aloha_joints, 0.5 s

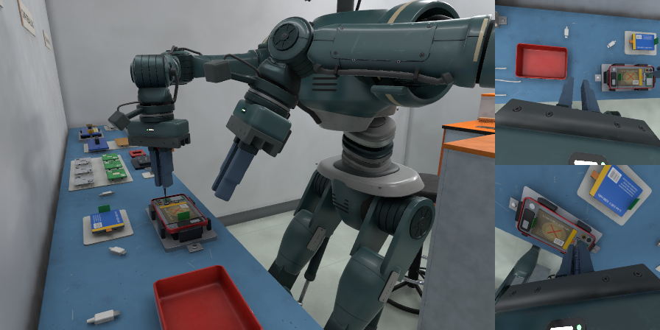R joints 89 13 -92 84 -90 88 -154, 472 -4 82, -1 -1 -100, 70 -71 0, 9. L joints 82 69 -80 132 -113 75 53, 437 232 135, 49 -11 -87, -20 -98 1, 16. Torso joints 383. Base. Camera 592 629 290, -42 -86 -28, -90 44 -2
[1.440, 1.201, -1.398, 2.296, -1.980, 1.308, 0.929, 0.14, 1.552, 0.228, -1.603, 1.461, -1.577, 1.541, -2.683, 0.08, 0.383, 0.000, 0.000, 0.000]

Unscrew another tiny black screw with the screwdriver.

[1.441, 1.201, -1.398, 2.296, -1.979, 1.308, 0.929, 0.14, 1.563, 0.228, -1.602, 1.465, -1.571, 1.546, -1.802, 0.00, 0.383, 0.000, 0.000, 0.000]
